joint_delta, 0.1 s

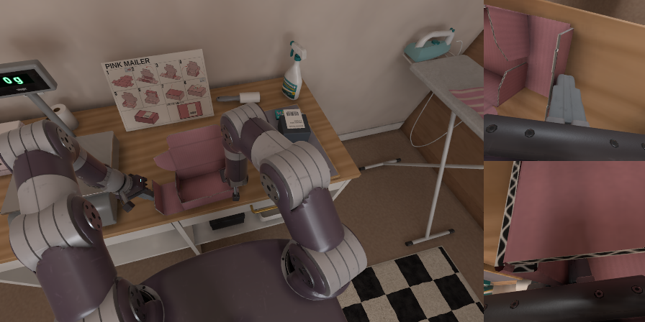R joints -15 51 39 88 18 -36 -6, 528 -110 847, 60 -2 -80, -3 100 -5, 15. L joints 14 61 7 96 51 31 -61, 479 201 876, 1 -40 -92, -3 92 -40, 0. Torso joints 812. Base. Camera 41 -19 1678, 52 -15 -84, -27 -96 1

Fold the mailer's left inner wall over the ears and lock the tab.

R494508501495516488490497 L512538509462546543447500 B500500500
